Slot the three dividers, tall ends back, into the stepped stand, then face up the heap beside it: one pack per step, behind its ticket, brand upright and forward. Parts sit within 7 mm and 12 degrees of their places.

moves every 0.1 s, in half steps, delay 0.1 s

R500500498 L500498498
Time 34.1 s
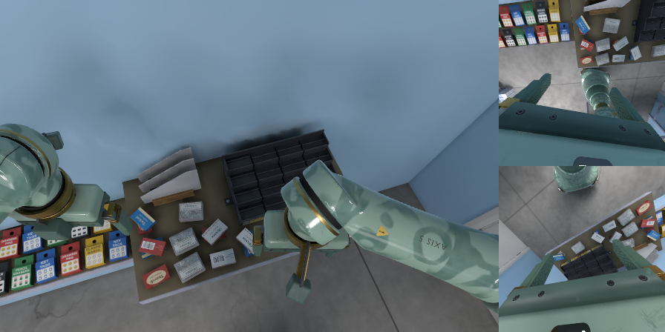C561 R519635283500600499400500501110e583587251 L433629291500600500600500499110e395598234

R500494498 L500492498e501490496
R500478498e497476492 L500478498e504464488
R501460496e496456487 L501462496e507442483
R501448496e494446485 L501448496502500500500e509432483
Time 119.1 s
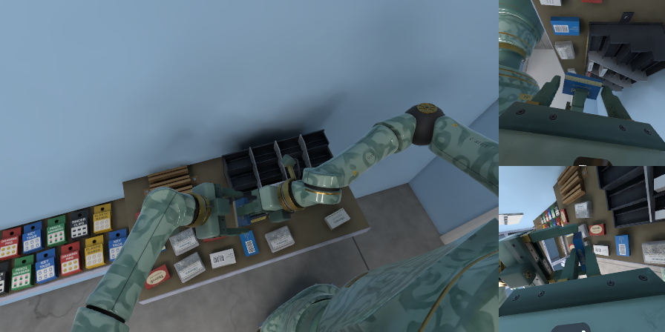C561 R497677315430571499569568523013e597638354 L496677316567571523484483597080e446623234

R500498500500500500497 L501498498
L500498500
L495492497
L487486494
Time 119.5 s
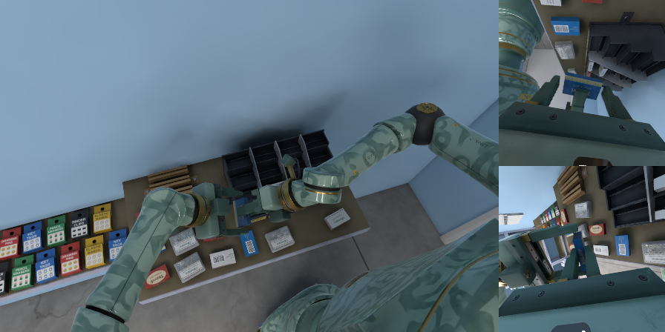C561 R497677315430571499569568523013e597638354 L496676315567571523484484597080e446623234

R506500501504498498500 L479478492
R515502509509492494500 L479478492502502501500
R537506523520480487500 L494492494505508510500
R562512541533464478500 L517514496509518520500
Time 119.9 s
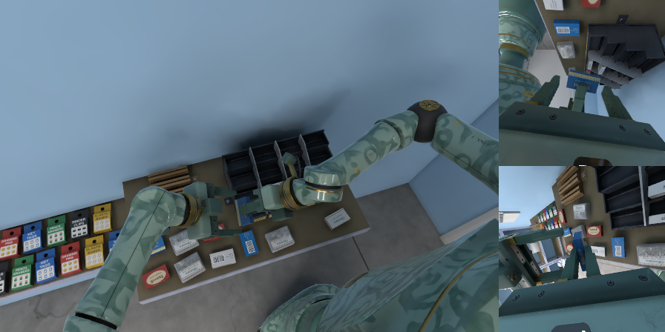C561 R501678317434575500570563533013e599634356 L492673314565572522487482597080e446621232

R588516559544446466500e544412539 L544540494517538537500
R608520572548432457500e548394537 L563560494524556553500
R619520578546422453500 L574570492526570561500
R621520578539414452500 L576572491520578562500
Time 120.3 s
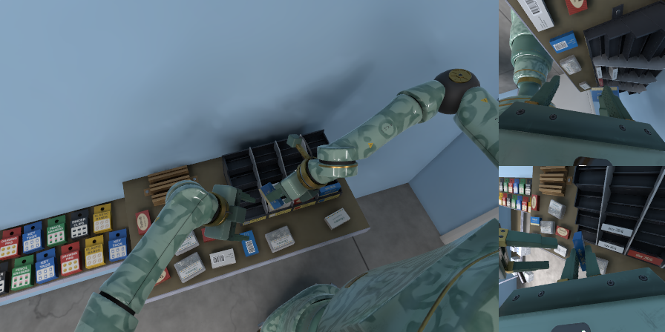C561 R522682332456590501556526579013e609615363 L504685313544589513532471590080e448623242

R621518578532408452500 L575572490513584562500
R620518579525406452500 L572570490506586558500
R611518571515410457500 L561558493499574547500
R596518562507420462500 L548544495495556535500
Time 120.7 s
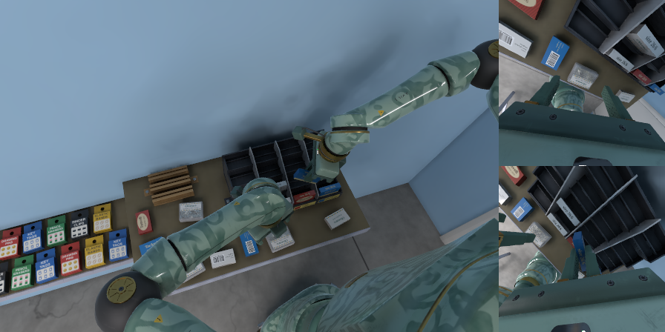C561 R547686348487599499497501600013e618602365 L519699311509600502585491552080e459626267

R568522542504444472500 L526524495496532521500
R541524525502466482500 L511510497499514509500
R517522511501484491500 L501502498499504502500
R505516503
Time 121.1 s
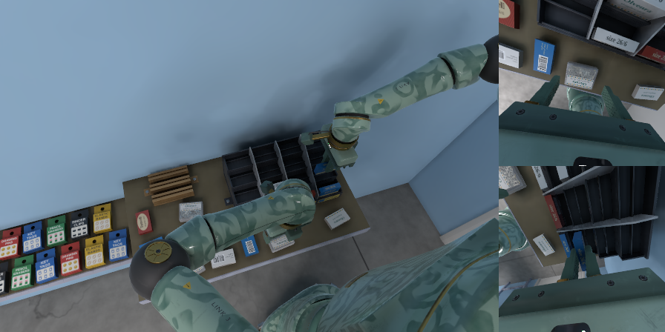C561 R556690354501600498469502595013e619600364 L522703311499600499593501538080e465627274

R502508501
hold
hold
hold
hold
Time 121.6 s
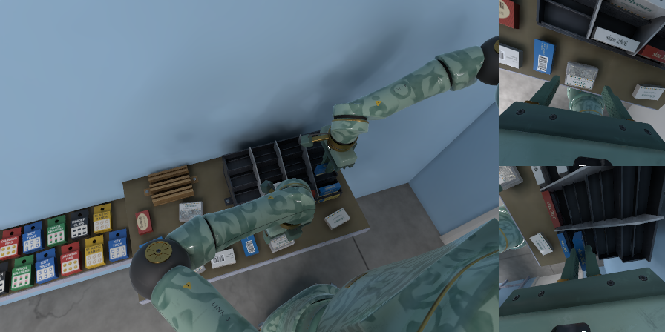C561 R557692355501600498469502595013e619601365 L522703311500600499592501538080e465627274

R503508499501500498500 L499506497502500501500
R504520498 L498514496504498500500
R504534498501502498500 L498528496
R501540498501502498500 L498538499503500499500
R500536500 L500544500
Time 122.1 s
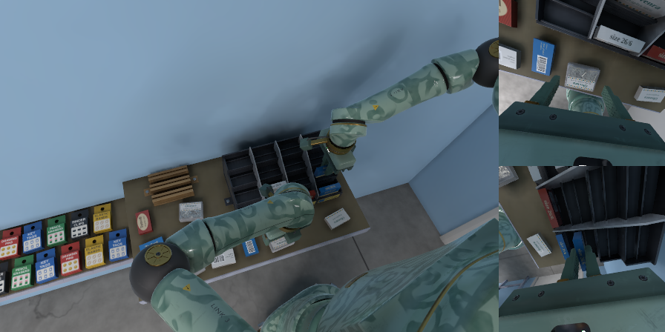C561 R557697355503600499469502595013e617605365 L522707310499600501592500539080e465630272

R500526500 L500544500
R501512498 L501532498
L501518498
L501508498
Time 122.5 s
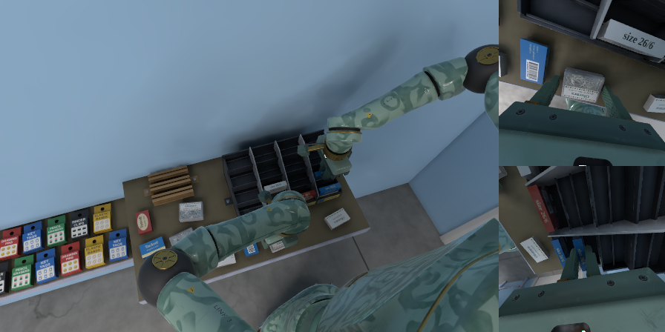C561 R557701355503600499469501595013e616607365 L522715310500600501592500538080e466635272

hold
hold
hold
R501500498500500500510 L500498500500500500484
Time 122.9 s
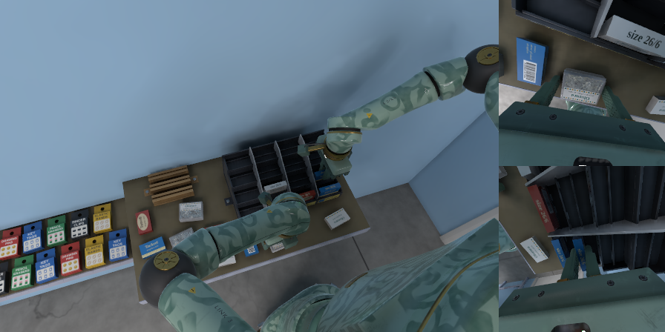C561 R557701355503600500469501595013e616607365 L522716310500600501592500538080e467636272

hold
R500500500
hold
R500494500 L500494500500500500497
R501482498 L500484500
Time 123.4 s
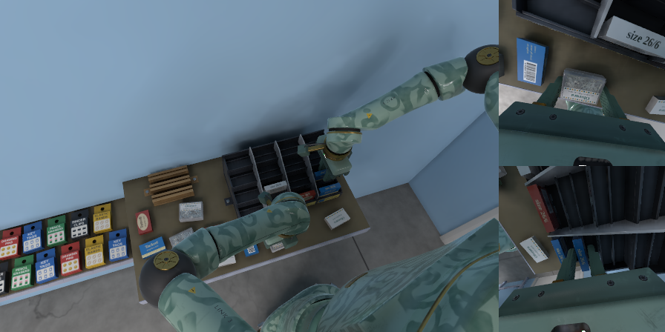C561 R557701355503600499469501595023e616607365 L522715310500600501592500538066e466635272

R501470498 L497468501502494497500
R499458497500502500500 L490450501504482490500
R487456490501512506517 L475440503504464479500
R470464477500528514500 L459434510503442462500
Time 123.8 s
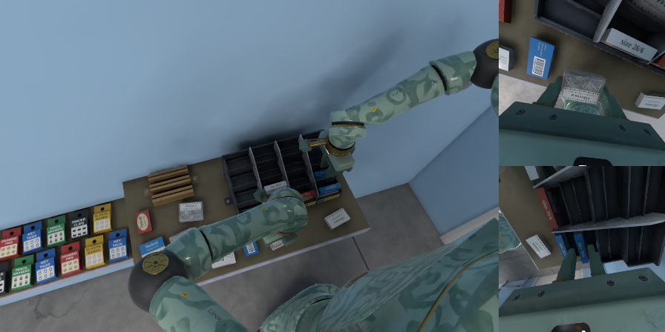C561 R556694354501600500473501596040e618602365 L519706311507600504586492551066e461630267

R445470459497550524500 L446432511498424450500
R421468441492572535500 L440428512494416442500
R405462429485586543500 L438426513485416437500
R399456423478592547500e484542499 L438424513477420434500
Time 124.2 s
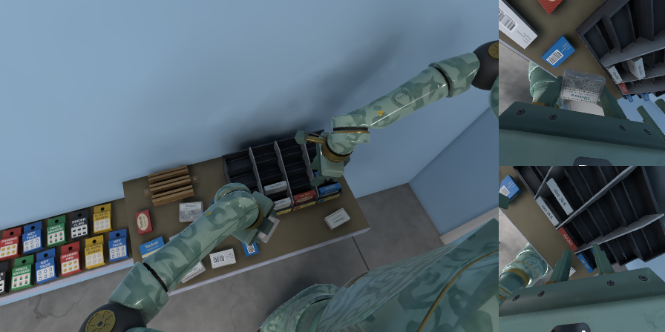C561 R541687343478598500520505598040e617607365 L507691313541590514535470589066e449626245

R396454421468590548500e474552496 L442430514475432438500
R392454419459588550500e469570493 L453442511474446446500
R396456421453580549500e462582486 L470462507481466462500
R403454425448572546500e459586479 L483480504490482482500
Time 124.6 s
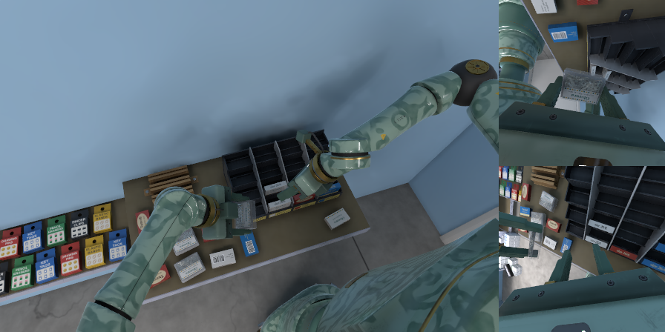C561 R519677326447585499566542562040e610620363 L498679315565573522487482597066e447624235

R418460435451558540500e464582475 L494492501497494493500
R441470451460542530500
R462482470474524519500
R482492487488512509500
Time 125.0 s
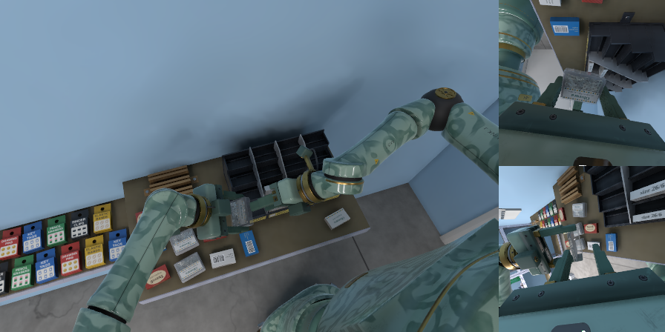C561 R505671315430571497569569524040e603633358 L497678316567571523484483597066e446624234

R494496494497504505500
hold
hold
hold
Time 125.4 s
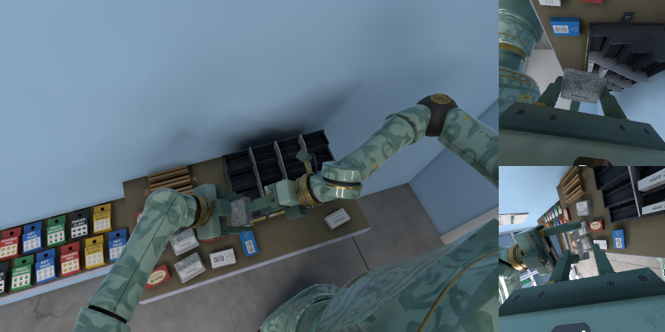C561 R504670315428570498568571521040e603634358 L497678316567571523484483597066e446624234

R490512501504500498500
R477522502507500497500
R473526502
R476522501
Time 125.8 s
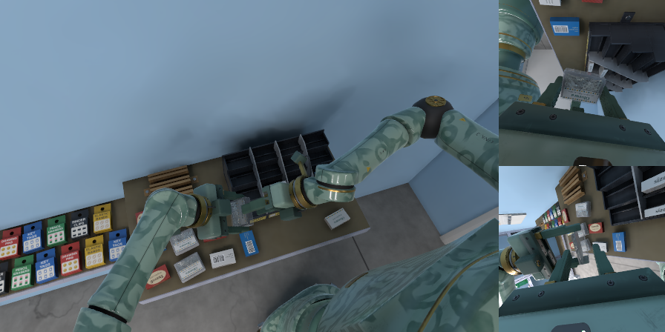C561 R501674315429571500569569523040e600636356 L497678316567571523484483597066e446624234

R486514500
R496504500500500500479
hold
hold
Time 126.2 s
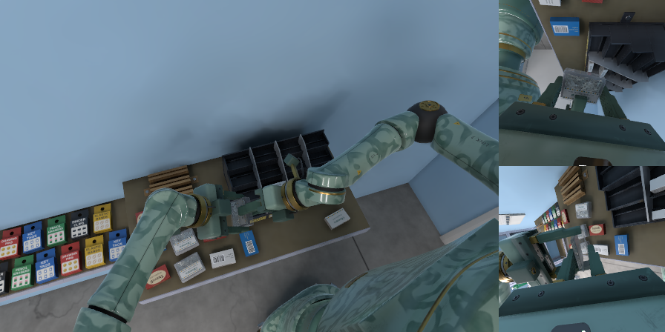C561 R499676315429571500568569523021e598637355 L497678316567571523484483597066e446625234

hold
L500500500500500500517
R501500498500500500497
hold
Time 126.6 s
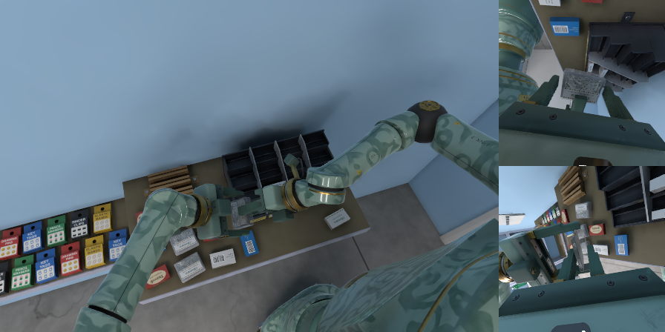C561 R499676315429571500569569523021e598637355 L497678316567571523484483597083e446625234

hold
L499498497
L495492497
L487484494
R502500501504496498500 L481478493
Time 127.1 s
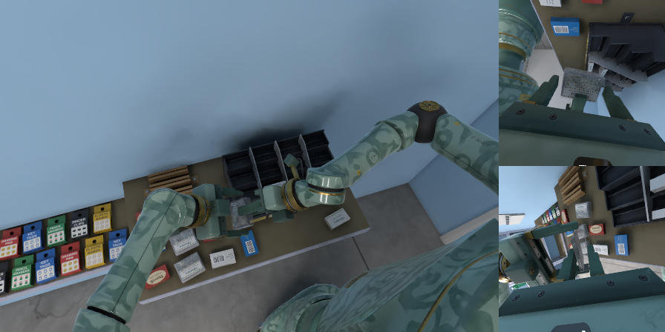C561 R499676315429571499569569523021e598637355 L495677315567571523484483597083e446624233

R502504504509492494500 L476478490499500502500
R503510507521480485500 L473494486504508509500
R505518510534466476500 L470516479510520522494
R508528517543448465500 L456546465517538541500
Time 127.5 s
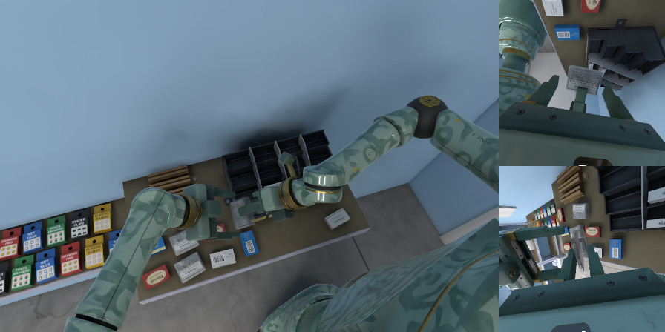C561 R499679317437577501570557543021e595630356 L490676312563575521492479598077e446622231

R511532521547432459500 L438566452521556558500
R512534522545422455500 L427576443521570565500
R514534523541414453500 L421576441515576566500
R516534524532408452500 L421574441506578563500
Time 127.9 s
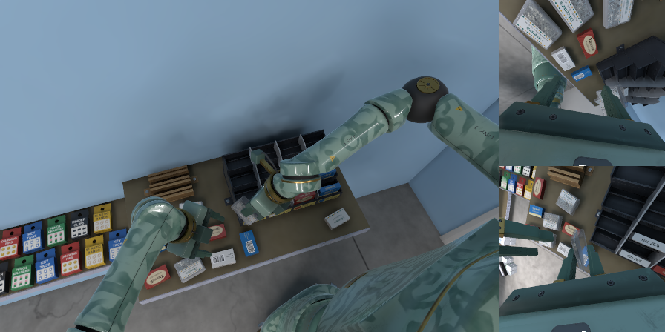C561 R502686322464593501544516588021e584615353 L475691301532594510548475584077e445623227

R514532523524406454500 L426570445497578557500
R513528520514412459500 L442552457494562543500
R514522516506420464500 L463534472494540529500
R510516511502442473500 L483516485497520517500
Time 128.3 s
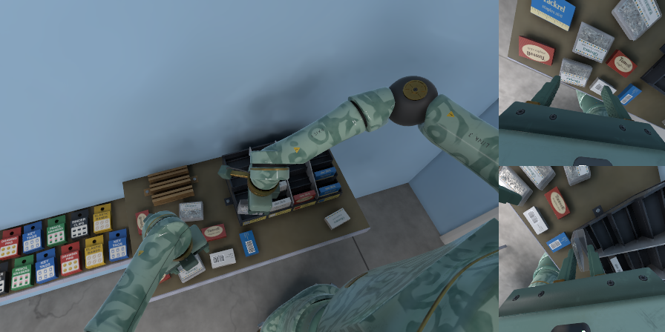C561 R504692327494600499484500599021e573611345 L462702292503600499584498554077e446625226

R506508506501464484500 L494504494499508506500
R503504502501484494500
R502502501501494498500
hold
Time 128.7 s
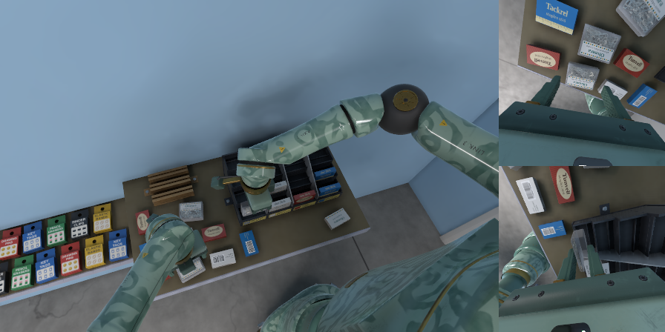C561 R505694328502600499468502595021e570611342 L462703291500600498586501551077e446625226

hold
hold
R502506501500502500500 L501512498502500501500
R502516504501502498500 L501526498504500500500
R501530503502502497500 L501544498504500500500
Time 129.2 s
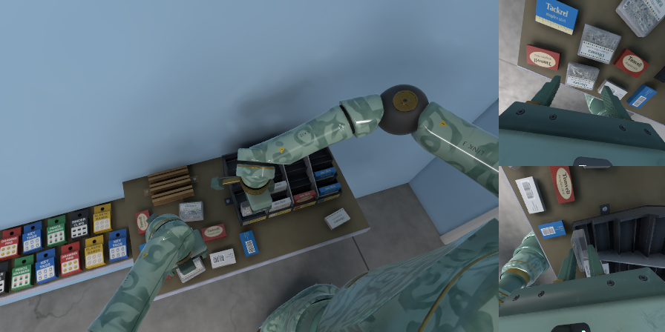C561 R505695328502600499469502595021e569612342 L462704291499600499586501551077e446626225

R499538502 L501554498504498500500
R500534500 L501548498
R502522501 L503534499
R503510499 L503516499
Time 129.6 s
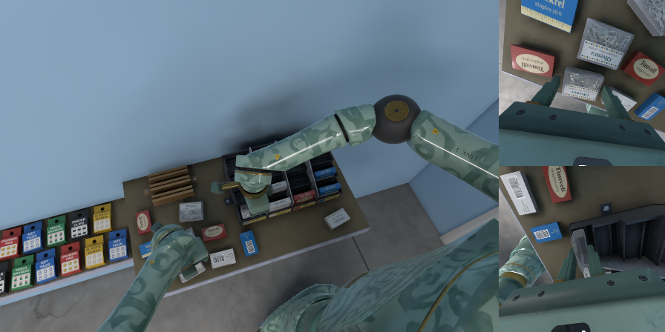C561 R505702328503600500469501595021e568617340 L462714291499600501586500552077e447631226

hold
L500500500
hold
R500500500500500500510 L500500500500500500487
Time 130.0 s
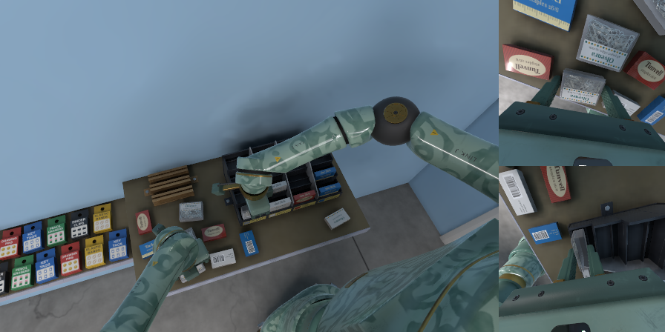C561 R505702328503600500469501595021e568617340 L462716291499600501586500552077e447631226

hold
hold
L500500500500500500497
L500498500500500500497
R500488500 L500490500500500500497
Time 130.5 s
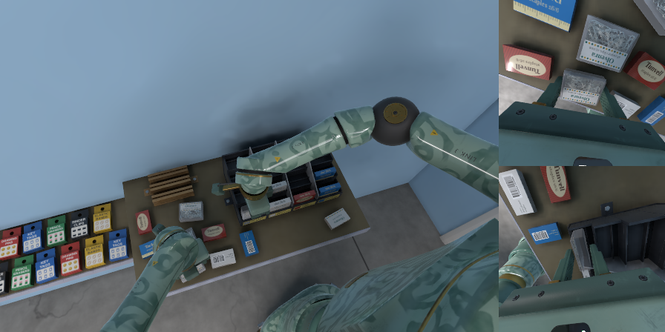C561 R505703328503600500469501595031e568617340 L462716291499600501586500552066e447631226

R500476500 L500478500
R501462498502502501500 L501466498
R502456497501506503509 L501462498
R501460494499520509500 L501472498
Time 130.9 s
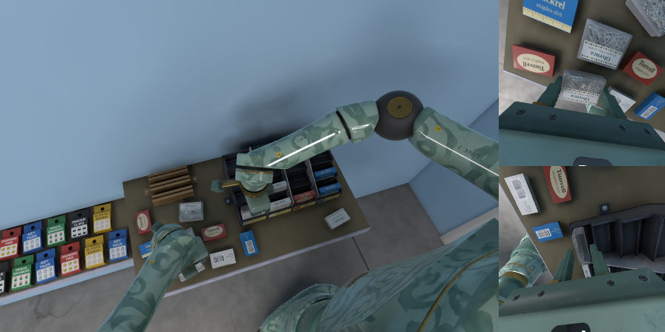C561 R505696328502600500471500596037e569612342 L462710291499600501586500552066e447629225

R501466491498538518500 L502486501
R500466486495562530500 L515486509503490492500
R498462480490580539500 L530476521504474482500
R499456476481590545500 L555456537503452464500e497484512
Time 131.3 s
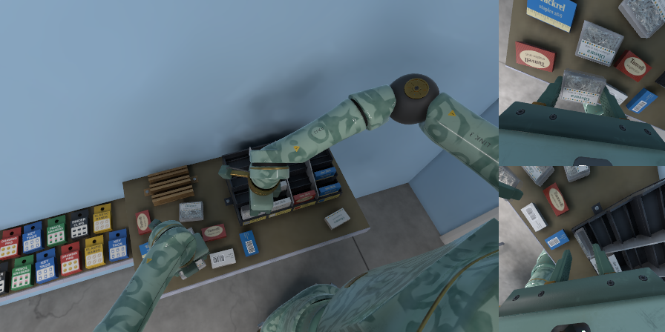C561 R505688325482598500512502599040e578609349 L465706293505600503581494559066e446627225

R499454476472594549500e569524545 L576438552503432450500
R499452476462590550500e570546539 L589426562496422441500
R501452475456584548500 L594420565489422434500
R500452477449576544500 L592418564482426430500
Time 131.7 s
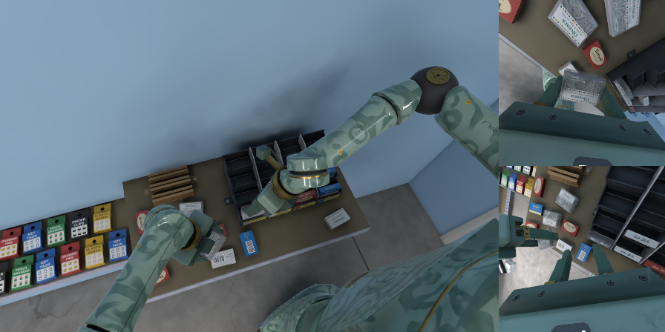C561 R505678320449586500563537569040e593616358 L482692305540591513532472591066e446625229

R500458477449568541500 L586422558477434431500
R502468482457550532500 L566438546479450447500
R503478488467534522500 L544460532484468464500
R501488494481518512500 L521480515493484481500
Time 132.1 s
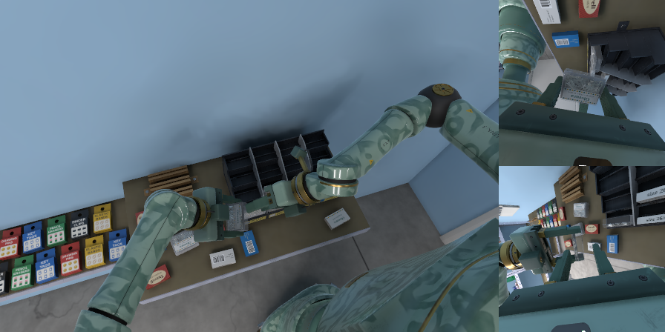C561 R505671316430572498569568526040e602630359 L496679315565573522487483598066e447625234

L508492505
R498500499
R498500499500500500500 L501500498
hold
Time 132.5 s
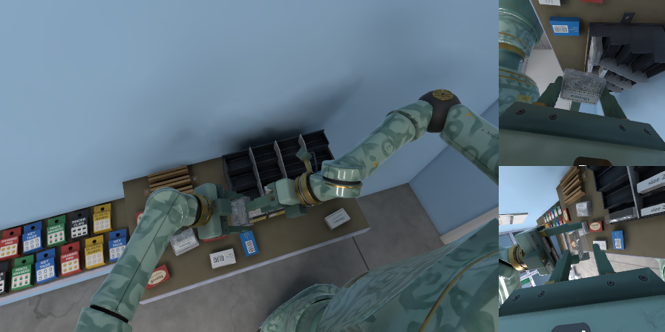C561 R504670315429570498568570521040e603632358 L497678316566571523484484597066e447625234

hold
R491512499502500497500
R479522499506500494500
R472526499
R474524500501500498500e476504490
